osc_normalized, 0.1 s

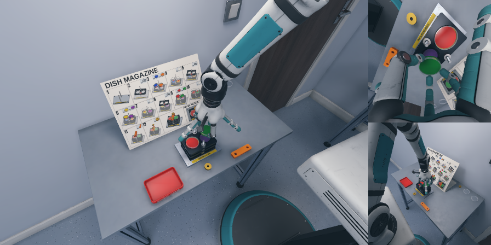R 455 287 120, 1 0 -100, 98 -21 1, 49, tips 0 -31 148, 113 -37 129, 19 27 148, -20 26 148, -113 -37 129. Base. Camera 105 537 687, 57 -24 -78, -39 -92 0

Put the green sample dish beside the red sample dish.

[0.001, 0.004, -0.044, 0.000, 0.000, 0.000, 0.57, 0.000, 0.000, 0.000, 0.000, 0.000, 0.000, 0.000, 0.000, 0.000, 0.000, 0.000, 0.000, 0.000, 0.000, 0.000, 0.000, 0.000, 0.000]
